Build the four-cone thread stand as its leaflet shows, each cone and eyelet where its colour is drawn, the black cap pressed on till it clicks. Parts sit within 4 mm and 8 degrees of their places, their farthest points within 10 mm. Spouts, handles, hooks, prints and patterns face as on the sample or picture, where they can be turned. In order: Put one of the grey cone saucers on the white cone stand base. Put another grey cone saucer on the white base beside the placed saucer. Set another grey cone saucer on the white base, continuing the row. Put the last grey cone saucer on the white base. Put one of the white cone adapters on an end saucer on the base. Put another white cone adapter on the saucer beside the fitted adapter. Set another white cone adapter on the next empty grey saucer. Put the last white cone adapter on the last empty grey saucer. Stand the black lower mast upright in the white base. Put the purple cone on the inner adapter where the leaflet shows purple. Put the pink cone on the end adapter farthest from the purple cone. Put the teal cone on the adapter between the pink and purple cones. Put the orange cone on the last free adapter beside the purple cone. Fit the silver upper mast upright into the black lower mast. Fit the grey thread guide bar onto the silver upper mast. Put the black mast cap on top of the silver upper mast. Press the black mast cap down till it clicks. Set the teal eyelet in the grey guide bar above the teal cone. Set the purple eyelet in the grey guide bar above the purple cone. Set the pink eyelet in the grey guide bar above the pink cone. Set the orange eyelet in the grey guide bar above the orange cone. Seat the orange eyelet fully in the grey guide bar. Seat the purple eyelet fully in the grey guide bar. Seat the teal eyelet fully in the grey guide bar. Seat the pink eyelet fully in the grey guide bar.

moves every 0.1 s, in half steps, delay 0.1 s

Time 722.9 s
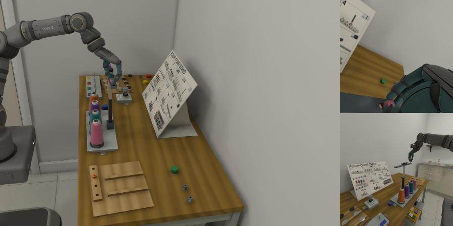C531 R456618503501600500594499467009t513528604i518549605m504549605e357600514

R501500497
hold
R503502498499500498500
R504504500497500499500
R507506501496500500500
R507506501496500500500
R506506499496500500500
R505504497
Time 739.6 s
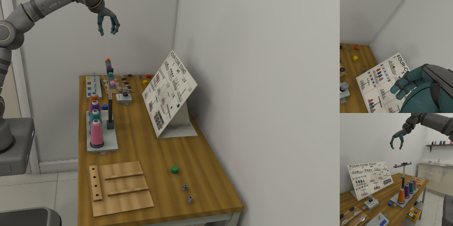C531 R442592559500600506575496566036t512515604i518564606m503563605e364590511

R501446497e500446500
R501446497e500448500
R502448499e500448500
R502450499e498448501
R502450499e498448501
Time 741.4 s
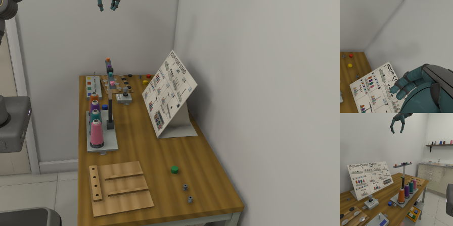C531 R442569559500600506575496566036t512515604i518564606m503563605e362563511

R498516501484486500500
R497524502475480500500
R497532502468474500500
R495538503465470499500
R493540504463468500500
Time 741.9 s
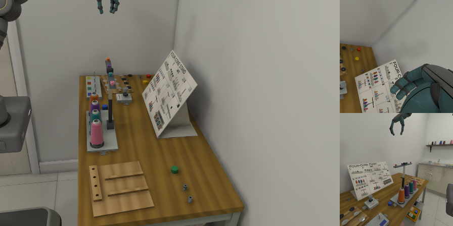C531 R441572560500600494568504573036t512515604i518564606m503563605e365565513

R493540504463468500500
R493540504462468498500
R494540501462468498500
R492540502462468498500
R492540502461468499500
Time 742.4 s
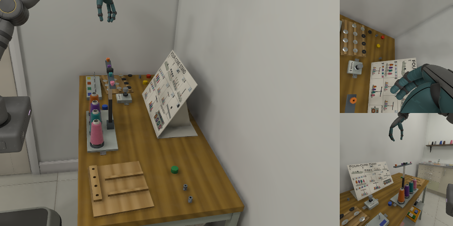C531 R440581560506594468550525583036t512515604i518564606m503563605e369570517

R492540502462468498500
R492540502463468500500
R490542503463468500500
R490542503461468499500
R490542503461468499500
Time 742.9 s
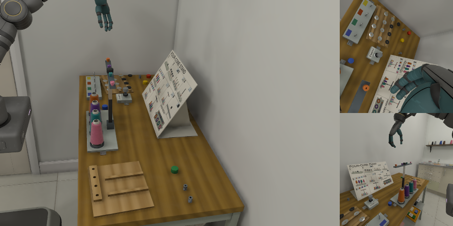C531 R438589560517582446531547582036t512515604i518564606m503563605e370574522

R491542500462468498500
R491542500463468500500
R491542500462468498500e471520530
R491542500462468498500
R491542500462468498500
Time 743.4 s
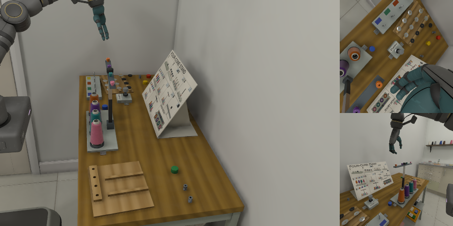C531 R437598560532565431514569571036t512515604i518564606m503563605e366578527

R490542499463468500500
R490542499462468498500
R490542499462468498500
R490542499462468498500
R490542499462468498500
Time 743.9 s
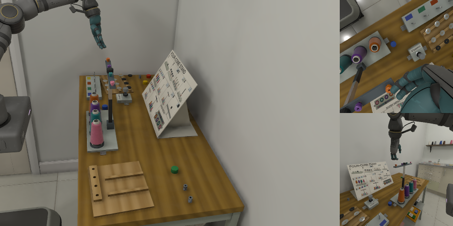C531 R435606560550544426500586551036t512515604i518564606m503563605e358581532

R490542499462468498500
R490544499462468498500
R491544496464468497500e451522516
R491544496465468494500
R491542496466466492500
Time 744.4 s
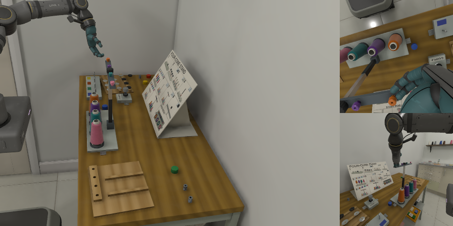C531 R434615560568523430493597525036t512515604i518564606m503563605e349585535

R494540497469468490500
R495538496474468487500
R498530497482476487500
R498520497490482490500
R499510498
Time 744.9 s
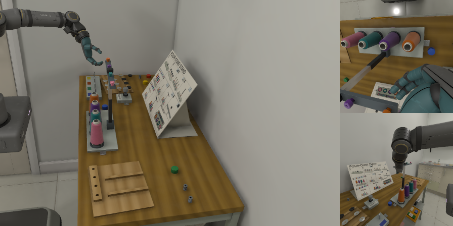C531 R433622560583504444497600502036t512515604i518564606m503563605e338588537

R501504497
hold
R502500499500500500500
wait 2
R511500496
R520502496t500502500i500498500m500498500
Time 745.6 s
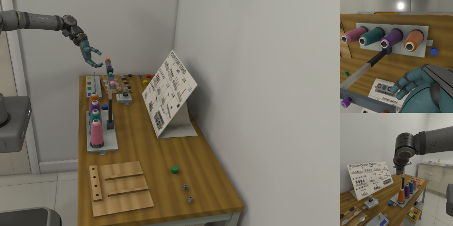C531 R433624561585500448500600500036t512515604i518564606m503563605e336589537

R534502495t501506499i500496499m500499500
R541502496t500502500i500498500m500498500
R543500495
R537500496
hold
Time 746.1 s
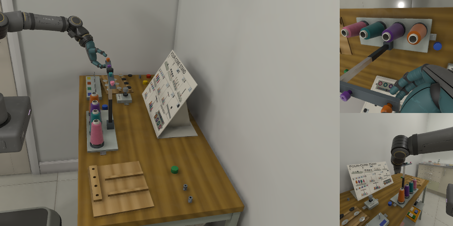C531 R439624560585500448500600500031t513518604i518561605m503561605e340590538

hold
hold
Rt500502500i500497500m500498500
Ri500498500m500499500
Rt501510498i500493498m500497499
R502500499t500504500i500497500m500497500
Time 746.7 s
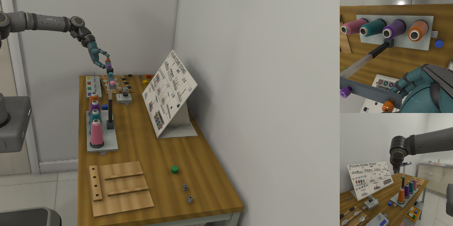C531 R441624560585500448500600500028t513519604i518559605m503560605e342590538

Rt500507499i500495499m500498500
Rt501512497i499491498m500496499
Rt502520493i499486495m500494498
Rt502516494i499488496m500495498
Rt500511496i500489497m500495499
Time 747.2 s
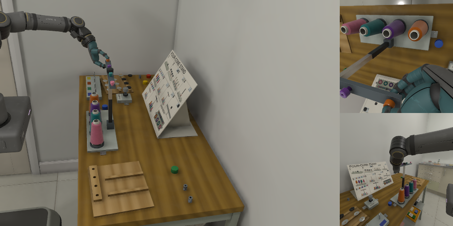C531 R441624560585500448500600500013t514529603i517554604m503555604e342590538

R501500497t501515495i500486496m500494499
hold
Rt501515495
Rt501511496i500491497m500497499
R502500499t501510497
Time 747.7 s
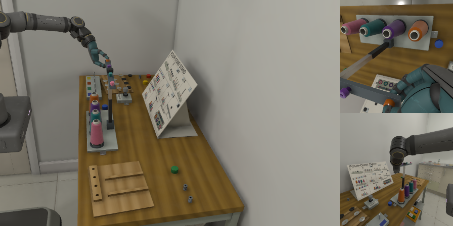C531 R441624560585500448500600500012t513528603i517552605m503553604e342590538

Rt500509498i500492498m500498500
Rt500508498
Ri499493498
R501500497t501515494i499489496m501496498
Rt501517493i499488495
Rt502519493i500486495m501494498
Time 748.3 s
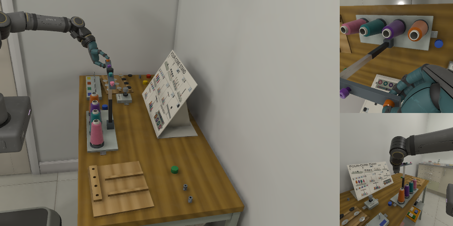C531 R441625560585500448500600500012t513528604i517552605m503553605e342590538

R503500498t502520492i500485494m500493498
hold
Ri499485494
R501500497
hold
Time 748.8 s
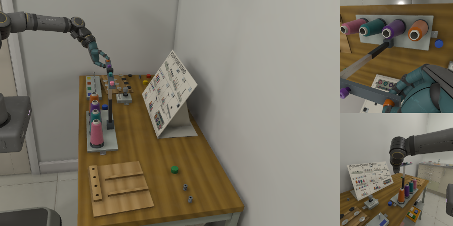C531 R441625560585500448500600500011t513528604i518551605m504552605e342590538

hold
hold
R502500499t502516494i499489496m500496498
Rt500506499i500496499m500498500
Rt500499500i500501500m500501500
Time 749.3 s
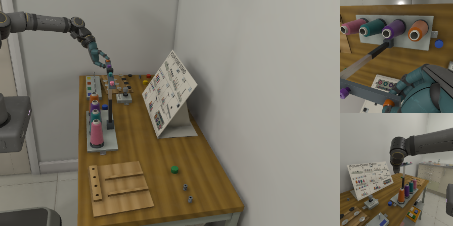C531 R441625560585500448500600500012t513528604i518551605m503552605e342590538

Rt500499500i500501500m500501500
Rt500499500i500502500m500502500
Rt500498500i500502500m500503500
Rt500495500i500505500m500505500
Rt500494500i500505500
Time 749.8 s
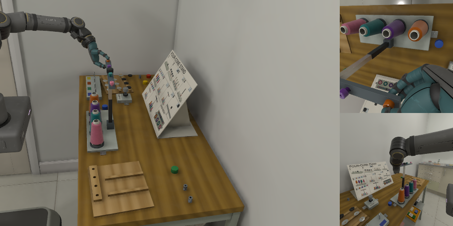C531 R441625560585500448500600500017t513525604i518554605m503555605e342590538

hold
Ri499502500
R499498498
R488498500
R475498500t500497500i500503500m500504500e476502497
R457498501t500495500i500505500m500505500
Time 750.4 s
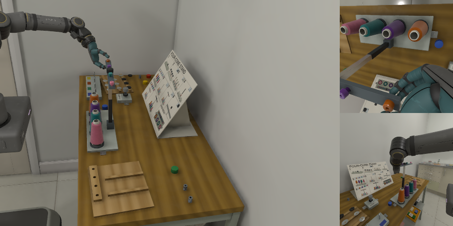C531 R441625560585500448500600500027t513520604i518559605m503559605e342590538

R448494501
R457486496
R479476487
R503472460
R518476433
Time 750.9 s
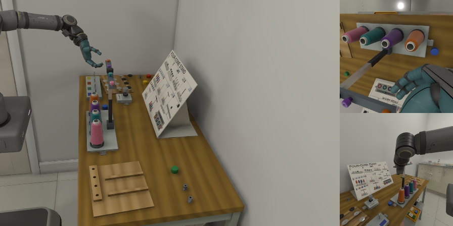C531 R432623560585500448500600500036t513515604i518564605m503564605e335588536

R524488411e479470475
R525504404
R520516425
R512522452
R506518478
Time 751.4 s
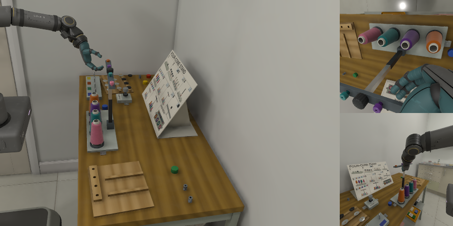C531 R436621544585500448500600500036t513515604i518564605m503564605e332583531

hold
hold
hold
hold
R512502498
R523504496t500502500i500498500m500498500
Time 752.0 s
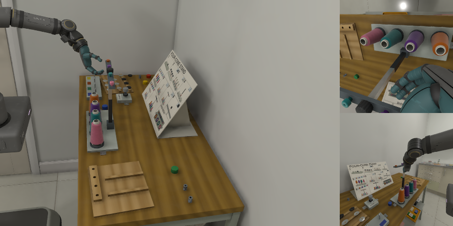C531 R437624541585500448500600500036t513515604i518564605m503564605e331583531

R536506494t500504500m500499500
R541504496t501512498i500494499m500497499
R541502496t500502500i500499500m500499500
R535502497t500509498i500494499m500496499
R523500496t499495501i500502501m500500501
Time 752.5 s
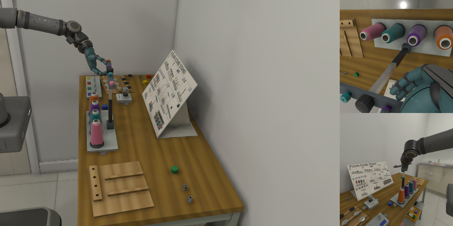C531 R443624541585500448500600500026t513522603i518560604m503561604e336583533

hold
Rt500493502i500503501
Rt500500501i500498500m500498500
Rt500503500m500499500
Rt501512498i500492499m500496499
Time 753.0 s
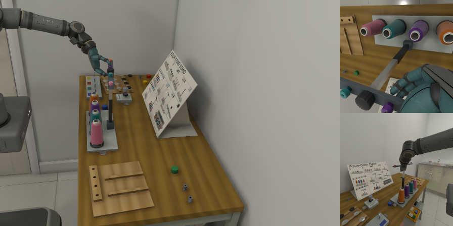C531 R446625541585500448500600500031t513517605i518561605m503561605e339583534

Rt500502500i500499500m500499500
Rt501509498i500495499m500497499
Rt501516495i500491497m500495498
Rt502520493i500488496m500494498
Rt501517495i500490497m500496499
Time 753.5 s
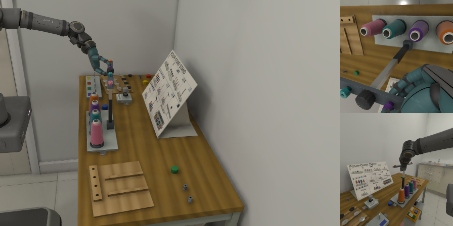C531 R446624541585500448500600500019t513524604i518555605m503557604e339583534

R502502499t499496501i500501501m500502501
Rt499502500i499497499m500499500
Rt500511497i499491498m500496499
Rt501517494i499489496m500495498
R501500497t501513496i500492498m500497499
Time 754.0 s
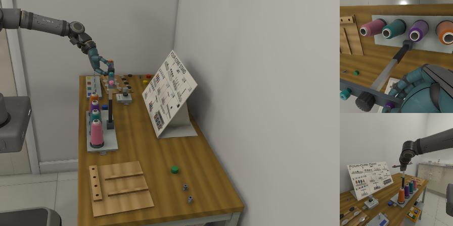C531 R446625541585500448500600500015t513527604i517554604m503555604e339584534

Rt502518493i500488496m500495498
Rt502519493i500487496m500494499
Rt502520492i500486495m501494498
Rt502520492m501494498
R502502499t502519493i499488496
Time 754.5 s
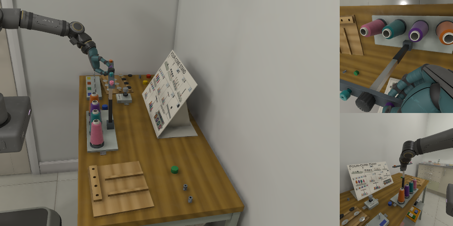C531 R446625541585500448500600500013t513528603i518553605m503554604e338583534

Rt501514495i499490497m500496499
Rt502518493i499488496m500495498
Rt502521492i500487495m500494498
hold
Rt502521491
Ri499487495
hold
hold
Rt502518493i499489496m500495498
R501502497t502519493i499488496
Rt502520492i499487495
Rt502521491
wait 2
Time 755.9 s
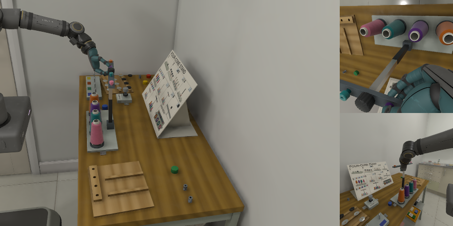C531 R446625541585500448500600500013t514528604i518553605m503554604e338584534

hold
hold
Rm500494498
hold
hold
hold
hold
Rm500495498
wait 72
Rm501494498
hold
hold
Rm500495498
hold
hold
hold
hold
hold
hold
hold
hold
hold
hold
hold
hold
hold
hold
hold
hold
hold
hold
hold
hold
hold
hold
hold
hold
hold
hold
hold
hold
hold
hold
hold
hold
hold
hold
hold
hold
hold
hold
hold
Rt501515495i499491497m500496499
Rt500505499i500497500m500499500
Rt500499500i500501500m500501500
Rt500499500i500501500m500501500
Rt500499500i500502500m500502500
Rt500499500i500503500m500503500
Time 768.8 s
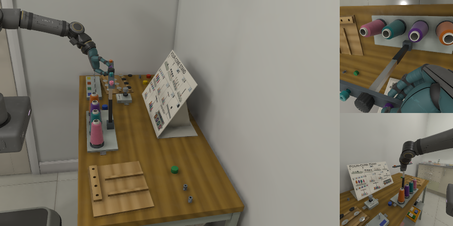C531 R446625541585500448500600500017t513525604i518554605m504555605e338584534

Rt500494500i500506500m500506500
Rt500493500
Rm500503500
hold
Rt500499500i500501500
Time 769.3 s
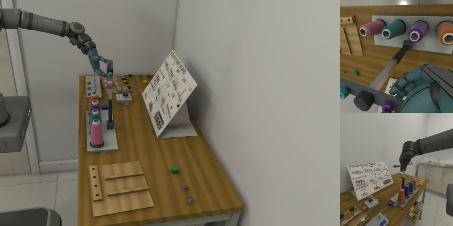C531 R446625541585500448500600500030t513518604i518560605m504560605e338584534

hold
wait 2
R506498499
R509496500t500503500i500498500m500498500
Rt500505500i500496500m500495500
hold
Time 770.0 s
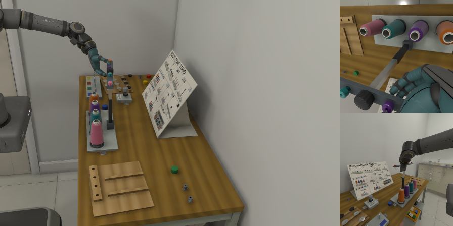C531 R446625541585500448500600500030t513518604i518560605m504560605e339584534

Rt500504500i500496500
Rt500507498i499496499m500498499
Rt499501500i500499500m500499500
Rt500506498i500496499m500498499
Rt501516495i500490497m500494498
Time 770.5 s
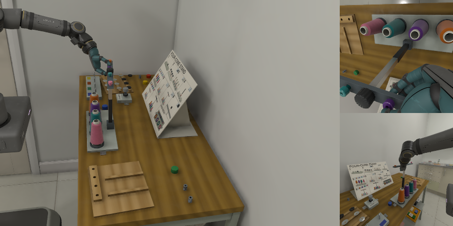C531 R447625541585500448500600500019t513524604i518555605m504555605e339584534

Rt503526490i499483494m500491497
Rt503523491i499486495m500492497
Rt504524490i499484494m500491497
Rt504524489
Rt504522490
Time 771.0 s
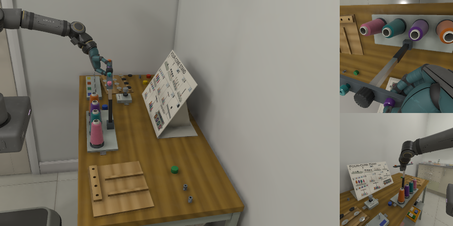C531 R446625541585500448500600500011t512528603i518552604m504553604e339584534

Rt503518493i499488496m500493498
hold
R502500499
Rt503517494i500489497m501494498
Rt503515495i500490497
Rt503514495i500491497m500495498
Rt504522490i499486494m500492496
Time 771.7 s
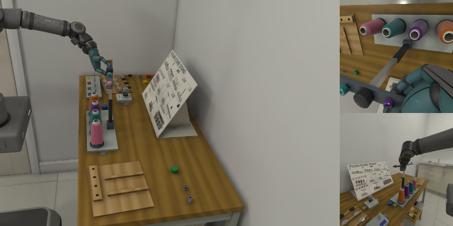C531 R447625541585500448500600500012t512528604i518551605m504552605e339584534

Rt505528487i499483492m500491496
Rt505529486i499481492m500489496
hold
hold
Rt506530485
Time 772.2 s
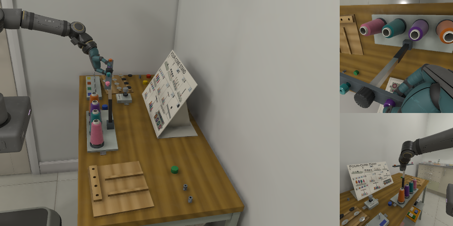C531 R447625541585500448500600500011t512528604i513551604m503551605e339584534

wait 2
R501500497500500500500t503516495i503490497m501495498
Rt500499500i499500500m500499500
Ri499501500m500501500
Rt500499500i499502500m500502500
Rt500499500i499502500m500502500
Rt500498500i499502500m500503500
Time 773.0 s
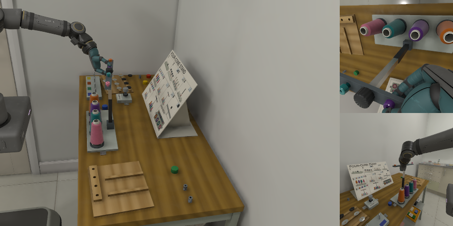C531 R446625541585500448500600500015t512525604i513553605m503552605e339584534

R502500499t500494500i501505500m500506500
Rt501495500
Ri503504500
Ri503502500
R496500497
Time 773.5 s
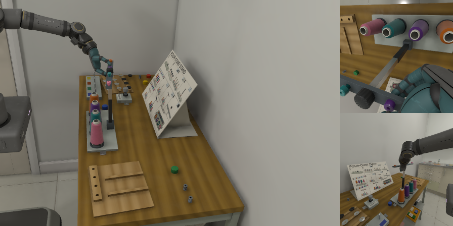C531 R446625541585500448500600500026t512520604i515558605m503559605e339584534

R486500499m501500500
R481498499
Re503472480
R495500498i501500500e522454470
Re539442460
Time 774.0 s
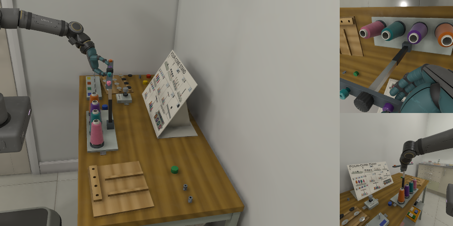C531 R444625541585500448500600500027t513520604i517559605m504559605e338583533

Re544444460
Re547450458
Re549454457
R499498498t500497500i500503500m500503500e549462457
R484496500t500495500i500505500m500505500e534466458
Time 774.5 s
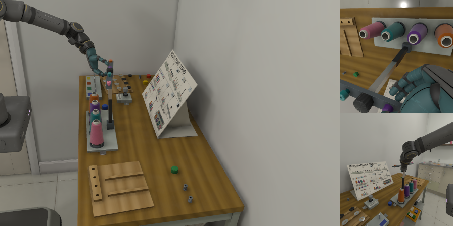C531 R444625541585500448500600500027t513520604i518559605m504559605e347571525

R464496502500498500500e509472463
R459490500500496500500
R469482497500492500500
R487474480500486500500
R501472461500478500500
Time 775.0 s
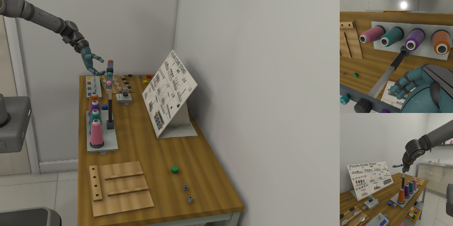C531 R438624541586500449500600500036t512515604i518564605m504564605e349565517

R508476432500468500500
R512486406500462500500
R511502400500460500500
R510516410501462502500
R505524440500470500500
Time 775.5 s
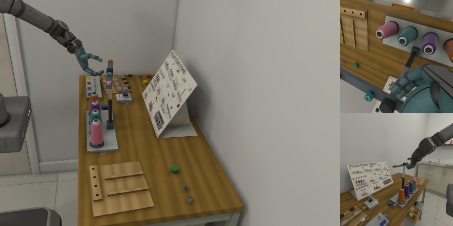C531 R439620528595500469500600500036t512515604i518564605m504564605e352555493

R504524466500478500500
R503516485
hold
hold
R502500499
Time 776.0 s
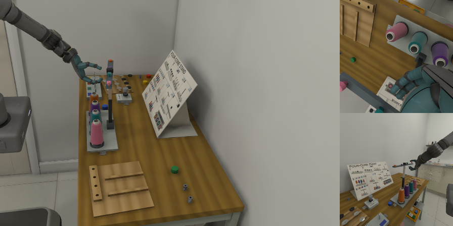C531 R440624521599500484500600500036t512515604i518564605m504564605e356554478

hold
hold
R511502499
R521502500t500502500i500499500m500497500
R535502501t500504500m500499500
